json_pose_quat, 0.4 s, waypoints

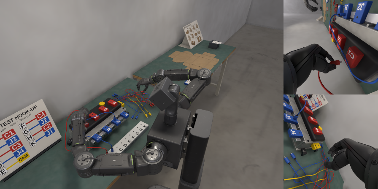R 381 -430 237, 30 -12 -95, 92 29 26, 25, tips 12 20 104, 18 58 106, 3 58 106, -10 59 102, -23 60 92. L 636 -16 224, 72 -22 -66, 22 97 -8, 2, tips 12 -29 104, 15 -49 106, 5 -38 53, -8 -36 47, -18 -35 43. Base. Camera -109 812 1137, 30 -76 -58, -93 -37 1
{"right": {"position": [0.381, -0.430, 0.237], "rotation": [0.158, 0.595, 0.787, 0.043], "gripper": 0.025, "thumb": [0.012, 0.020, 0.104], "index": [0.018, 0.058, 0.106], "middle": [0.003, 0.058, 0.106], "ring": [-0.010, 0.059, 0.102], "little": [-0.023, 0.060, 0.092]}, "left": {"position": [0.636, -0.016, 0.224], "rotation": [0.405, 0.085, 0.907, -0.081], "gripper": 0.002, "thumb": [0.012, -0.029, 0.104], "index": [0.015, -0.049, 0.106], "middle": [0.005, -0.038, 0.053], "ring": [-0.008, -0.036, 0.047], "little": [-0.018, -0.035, 0.043]}, "base": [0.000, 0.000, 0.000]}

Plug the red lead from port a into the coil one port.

{"right": {"position": [0.381, -0.429, 0.238], "gripper": 0.026, "thumb": [0.012, 0.020, 0.105], "ring": [-0.010, 0.058, 0.102]}, "left": {"position": [0.639, -0.018, 0.213], "rotation": [0.439, 0.098, 0.891, -0.064], "gripper": 0.000, "thumb": [0.016, -0.040, 0.101], "index": [0.014, -0.038, 0.102], "ring": [-0.008, -0.035, 0.047]}}
